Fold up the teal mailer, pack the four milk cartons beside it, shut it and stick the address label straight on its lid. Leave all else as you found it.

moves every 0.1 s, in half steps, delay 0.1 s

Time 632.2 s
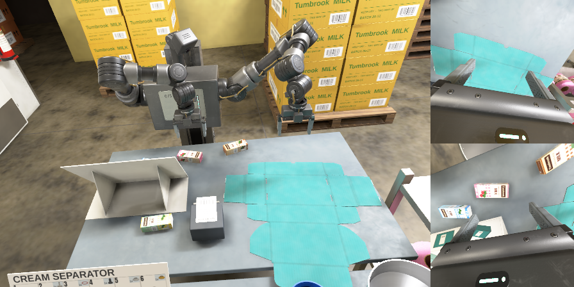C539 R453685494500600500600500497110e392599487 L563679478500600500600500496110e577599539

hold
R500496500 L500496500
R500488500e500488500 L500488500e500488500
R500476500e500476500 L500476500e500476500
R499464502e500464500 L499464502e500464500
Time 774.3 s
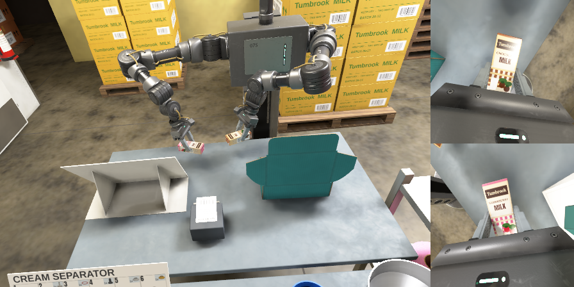C539 R456700495528595488461500408045e392614540 L514697505463591481454500589047e584614481

R606484454500536500500e556476384 L606458440501462498500e581442486
R608482455498538499500e571476379 L611466439502460497500e591454488
R607484460499538497500e585478381 L614478438502460497500e598468492
R605482459501536498500e597474387 L614490438501462498500e600478496
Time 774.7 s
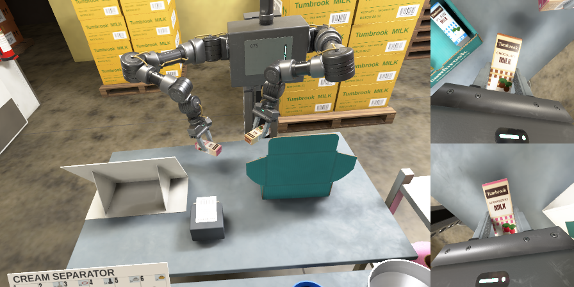C539 R476698487524595481441500420045e407609514 L534690494470592474434499575047e604604479

R604484458500536500500e610474393 L614496438501462498500e603488500
R602484457500536500500e621472402 L614496438503462499500e607490508
R604484458500536500500e629470415 L613496440503462499500
R603482459498536499500e634470430 L612494441501462498500
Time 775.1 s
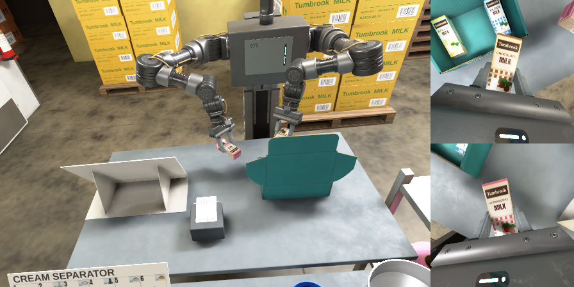C539 R498695477519595476422500438045e432603493 L558689480479592468416499553047e627602480

R605482459498538499500 L614494438502462497500
R604484458500538500500 L614496438502462497500
R601486458500536500500 L611496439501462498500
R601484458498536499500 L611494439501462498500
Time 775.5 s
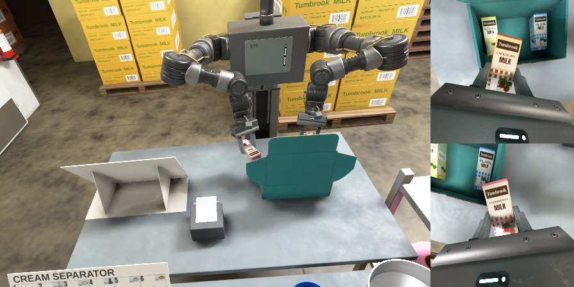C539 R520692468511595472408500462045e461599482 L582689467490593466404500528047e648602486

R600482460498536499500 L610494440503464499500e576498537
R603482459498536499500 L605492444501466498500e564498534
R593486463500532500500 L565492466500478500500e530496520
R581488467500528500500 L521496490
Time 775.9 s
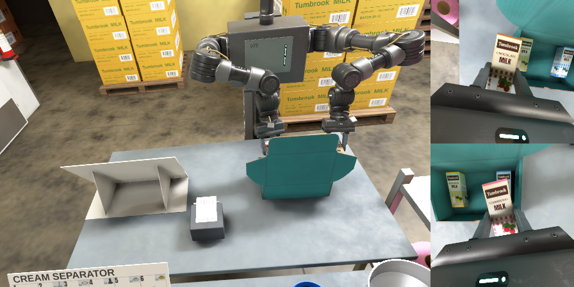C539 R545688458503595470400500490045e487598481 L606688454499594466400499501047e661602493

R553490477498520499500
R526492489498512499500
R509496497
hold
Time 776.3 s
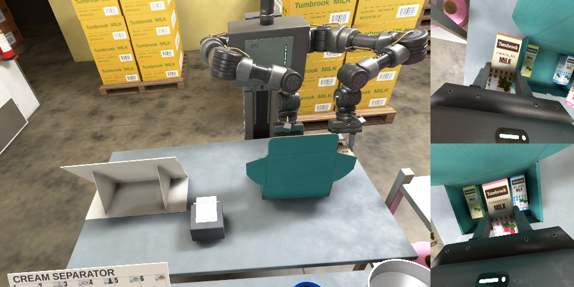C539 R553687455500595470400500501045e497598482 L606687454499594466400499501047e661601493

hold
hold
hold
hold
R500498500 L497498501
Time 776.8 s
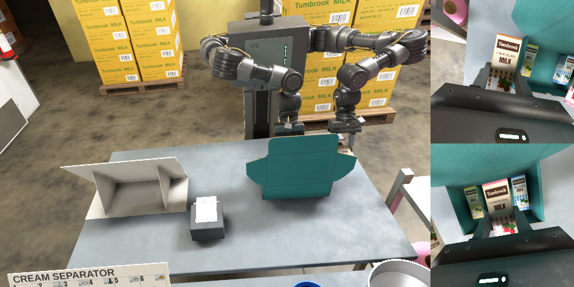C539 R553687455500595469400500500045e497598482 L606687454499594466400499501047e661602493

hold
hold
hold
R500530486
R502562471
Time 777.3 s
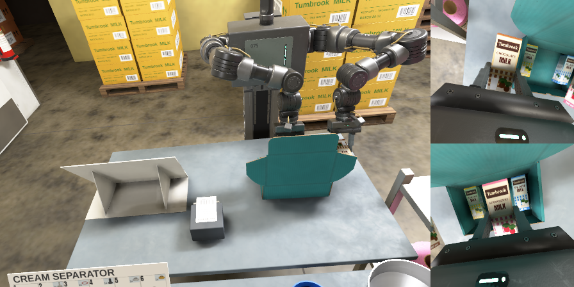C539 R553688454500595469400500500045e498600481 L605687454499594466400499501047e660602493

R501580469
R499580476
R500566486
R499552494e514534500
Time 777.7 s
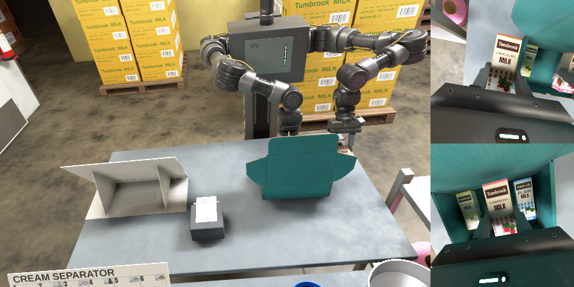C539 R553704448500595470400500501045e500612481 L605688454499594466400499501047e660602493

R500546500
R501546503
R500546500
R500542500500500500510
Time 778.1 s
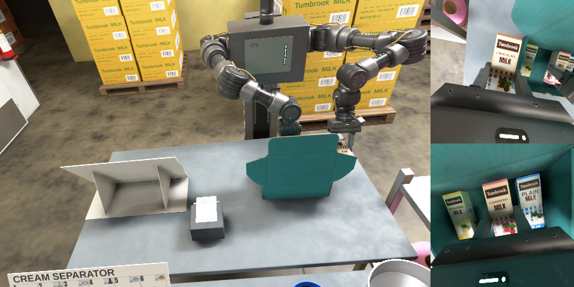C539 R553716448500595470400500500045e502619481 L605687454499594466400499501047e660601493

R499526502499500502506
hold
R500498500
hold
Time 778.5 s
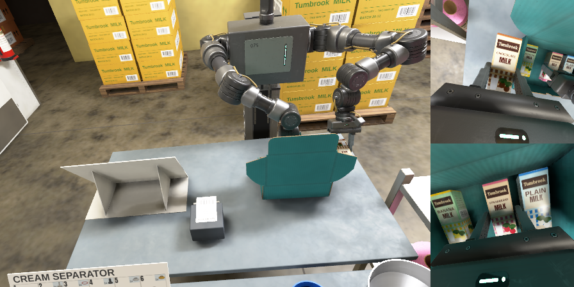C539 R553719448499595469400499500051e503622481 L605687454499594466400499501047e660601493

hold
hold
hold
hold
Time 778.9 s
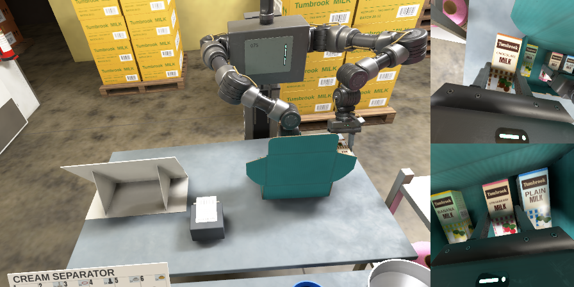C539 R553720448499595469400499500051e503622481 L605687454499594466400499501047e660601493

R500468504
R498434506
R499408509
R497402515
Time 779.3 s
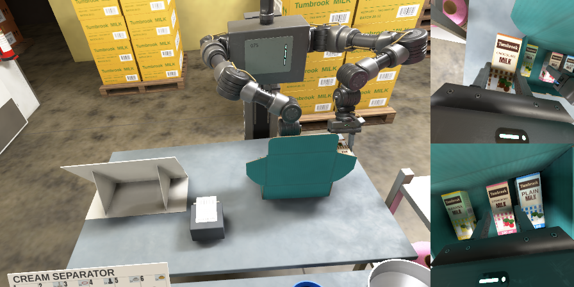C539 R553708449499595469400500500051e501614481 L605687454499594466400499501047e660601493

R484400521501492498500
R465404525501482498496e438422500 L492498502
R438416519501470498500e411424502 L448498502e449486476
R418426509503462499500 L402498501e402472456
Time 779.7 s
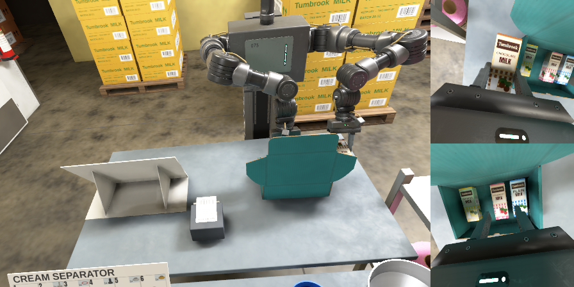C539 R547688453504595469401500488047e488598481 L602688454499594466400499501047e657601491

R406432501503458499500 L376496500499500497500e375474450
R407434497503458499496 L373496501e377488458
R411432497503458499500 L376498503e380494468
R416430498501458498500 L390500505e382480480
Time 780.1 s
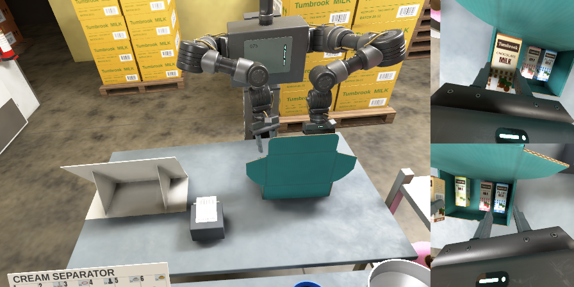C539 R527673453513595473409501459043e462587485 L575687454500594466400501501047e630597481

R416432498501458498500 L431498503e423476493
R414434497503458499496 Le474486500
R427438488502460501500
R450446482502464501500
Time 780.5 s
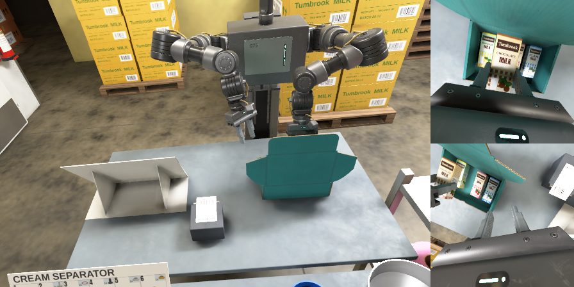C539 R509659452522595479426502433039e442580495 L566687455500594466400500501047e620594481

R469460482502474501500
R483478489500486500500
R491492496500494500500 L497498501
hold
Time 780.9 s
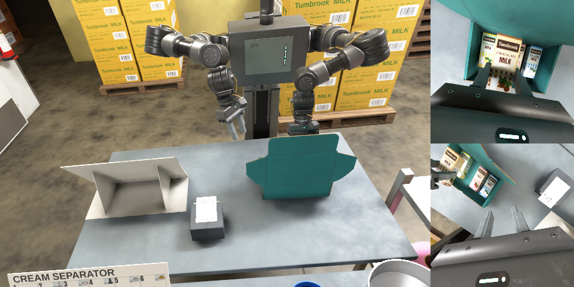C539 R505654449524596483435503424039e439578498 L566687455500594466400500501047e620594481

hold
hold
hold
hold
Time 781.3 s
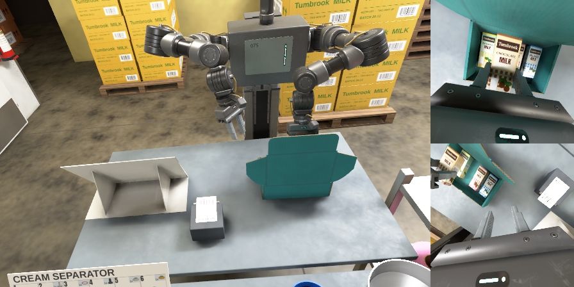C539 R505654449524596483435503424039e439578498 L566687455500594466400500501047e620594481

L502498501
L503498499
hold
hold
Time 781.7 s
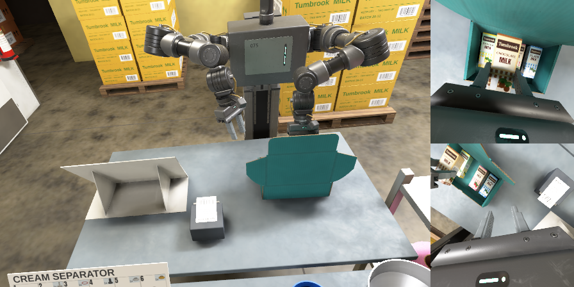C539 R505654449524596483435503424039e439578498 L567687455500594466400500501047e620594481

hold
hold
L501528487
L504560472
L503578469
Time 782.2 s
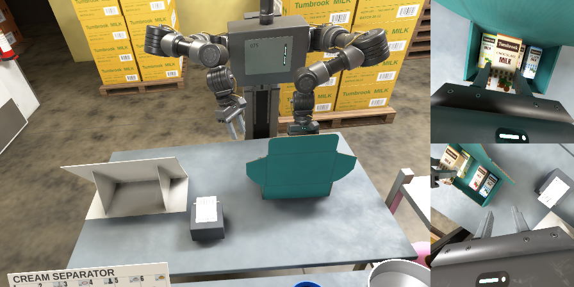C539 R504654449524596483435503424039e439578498 L567693452500594466400500501047e620599480

R501500498 L501576472
L500566486
L499554494
L500544500
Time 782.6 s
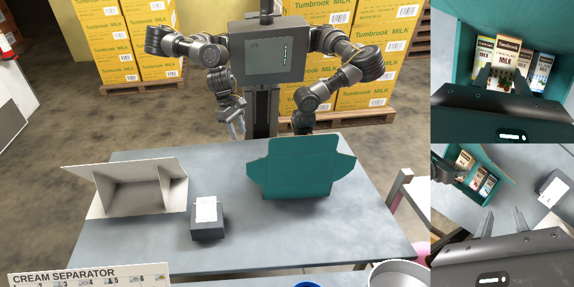C539 R505654449524596483435503424039e439578498 L567708448500594466400500501047e619611478

L497540501e491526499
L488524500e482514498
L477508502
L470498502
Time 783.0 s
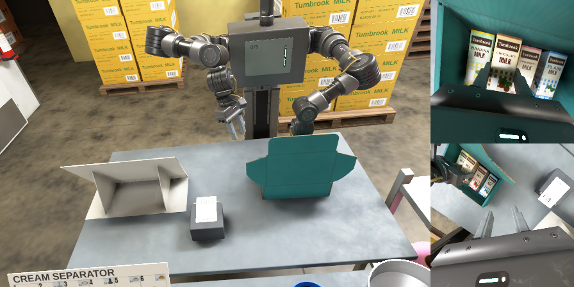C539 R505653449524596483435503424039e439578498 L565714447500594466400500501047e615615478

L472500503
L481496500
L496498500
L517498499
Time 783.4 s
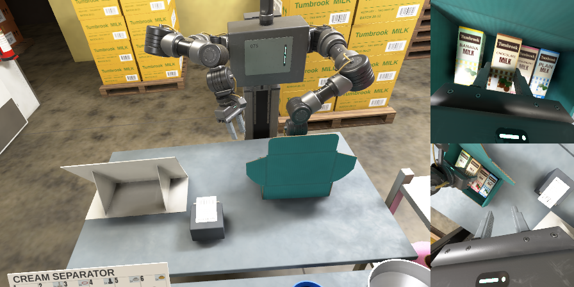C539 R504654449524596483435503424039e439578498 L561714448500594466400500501047e612615478

L531500501
L523510501
L509520501
L500524500
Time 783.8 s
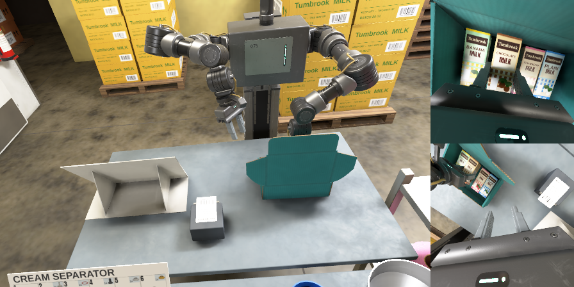C539 R505654449524596483435503424039e439578498 L565716448500594466400500501047e616617478

L497524501500500500510
L499516502500500500505
L502504501
hold
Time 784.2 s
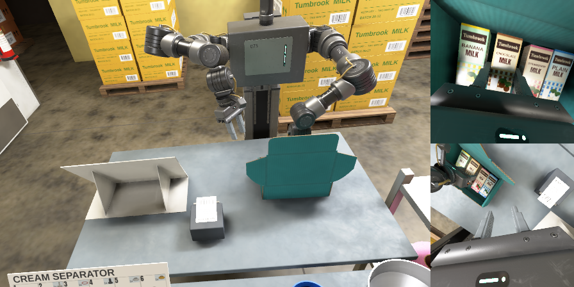C539 R504654449524596483435503424039e439578498 L565720448500594466400500501056e615619478

hold
hold
R500502481497478501500 L499470502
R502502461494456501500 L500436504
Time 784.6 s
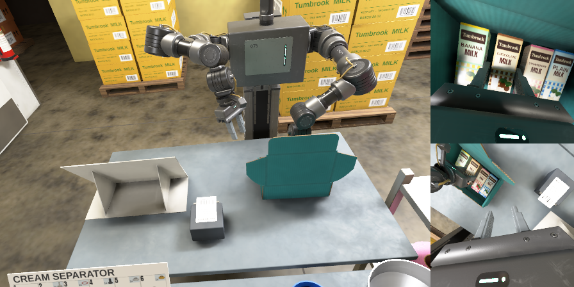C539 R505654449524596483436503423039e439579497 L565719448500594466400500501052e615618478

R503502452493446500500 L500410507e512430503
R501504451493446500500 L503402514500504500503e515418507
R503508452492446502500 L513398525503514499500
R505516456492450502500 L527406532505526496506
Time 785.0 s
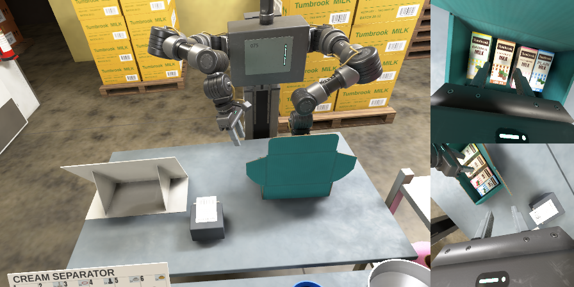C539 R505655438529595489470498404039e446579494 L565700450499594465400500503055e620602479

R515538462494460501500 L546416528506542494500
R521558475497472501500 L562430521505554492505
R516546486 L570434514507560490500
L571432512508562488504
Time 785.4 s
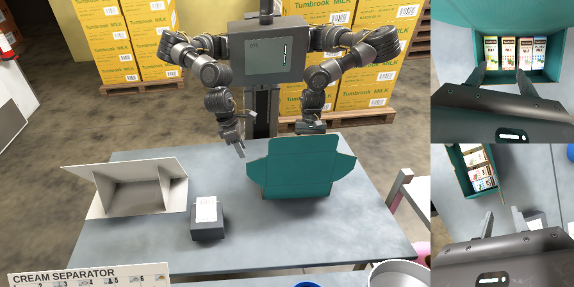C539 R508664431531595495497495400039e453585489 L578681456492595471409505541064e637589485

L571430512508562488500
L570430514505562489505e573452552
L571432512505562489500e565452554
L568436509505562489500
